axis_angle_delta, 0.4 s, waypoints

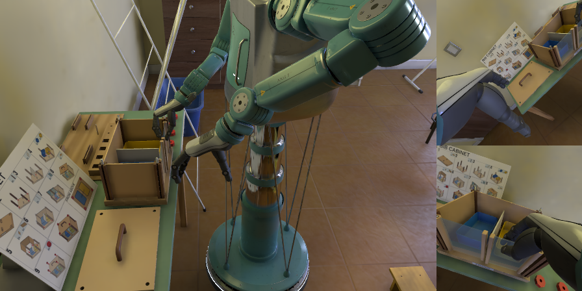R 363 -58 880, 14 40 -91, 95 -31 1, 0, tips 14 38 124, 24 51 125, 7 54 125. L 293 379 1041, 0 1 -100, -97 26 0, 96, tips 15 12 123, 21 -106 124, 4 -106 125. Base. Camera 395 1045 1597, -17 -80 -57, -98 21 -1

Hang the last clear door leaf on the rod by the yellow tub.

right position: 0.0 0.0 0.0; gripper: 0.5; thumb: 0.0 -0.3 0.0; index: 0.0 0.3 0.0; middle: 0.0 0.2 0.0
base: 0.0 0.0 0.0
